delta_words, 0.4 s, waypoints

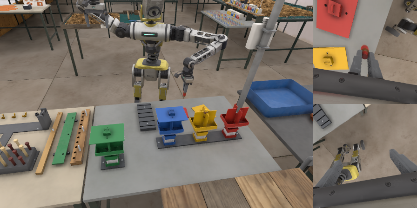R -358 334 1221, 0 100 0, -99 0 12, 110. L 225 732 1114, 0 100 0, -17 0 98, 15. Base. Camera 1651, 2 61 79, 100 -3 0

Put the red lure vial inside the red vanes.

R right 0 L down 1 close 5 B505500500
